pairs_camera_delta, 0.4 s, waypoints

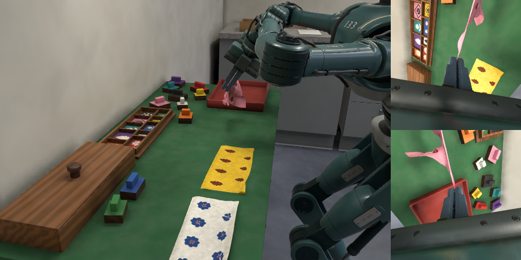R 156 -220 1297, -51 73 45, -83 -56 -2, 2. L 94 -131 1091, -51 73 46, 83 56 2, 2. Base. Camera 490, 0 -92 -40

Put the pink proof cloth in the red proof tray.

R: position x=-2 y=+63 z=+28 rotation rx=-4.0 ry=+6.4 rz=-14.8 grip=-2 | L: position x=-2 y=+63 z=+28 rotation rx=-4.1 ry=+6.5 rz=-14.9 grip=-1
